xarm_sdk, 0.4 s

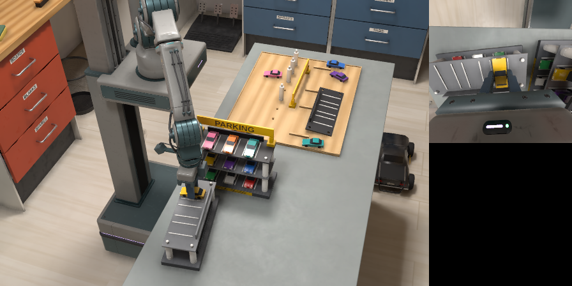R 371 -482 928, 0 0 -100, -9 100 0, 28. Base. Camera 800 -1412 2041, -26 69 -67, 95 32 -4
arm.set_servo_cartesian([370.9, -481.8, 927.5, 179.8, -0.2, -174.7])
arm.set_gripper_position(216)
base.move(0.0, 0.0, 0.0)

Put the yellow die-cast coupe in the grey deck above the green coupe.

arm.set_servo_cartesian([371.1, -481.9, 925.8, 179.7, -0.2, -174.7])
arm.set_gripper_position(1)
base.move(0.0, -0.1, 0.0)
